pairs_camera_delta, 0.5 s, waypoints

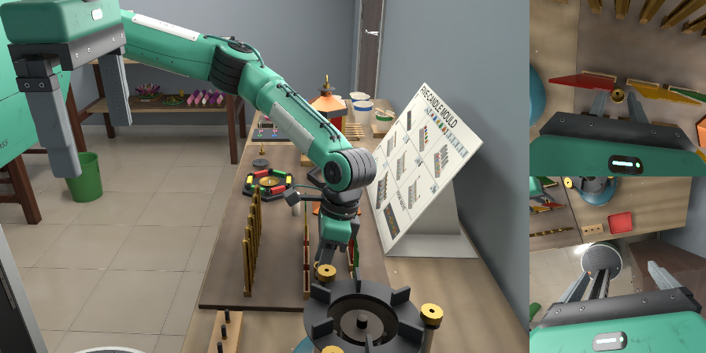R -159 -39 400, 3 89 45, -7 46 -89, 110. L 110 169 828, -17 87 46, 8 -45 89, 38. Base. Camera 575, -3 -89 -45

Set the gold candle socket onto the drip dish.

R: position x=+0 y=+0 z=+0 rotation rx=-0.1 ry=+0.0 rz=-0.1 | L: position x=+0 y=-2 z=-1 rotation rx=+0.0 ry=+0.0 rz=-0.1 grip=-38 | base forward=+0 left=-1 turn_left=+0.0
